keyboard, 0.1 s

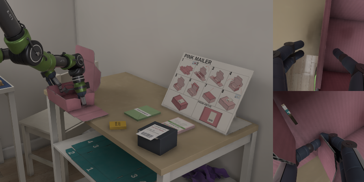R -272 664 1602, 4 92 39, -32 -36 88, 0, tips 0 -3 141, 12 10 146, -12 9 147. L -437 630 1745, 27 92 28, 64 4 -77, 61, tips 0 40 145, 12 -38 146, -12 -38 147. Base. Camera 1481, 0 35 94, 100 0 0

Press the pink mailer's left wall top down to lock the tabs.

L> d4 r12 w3 i3 l4 x1
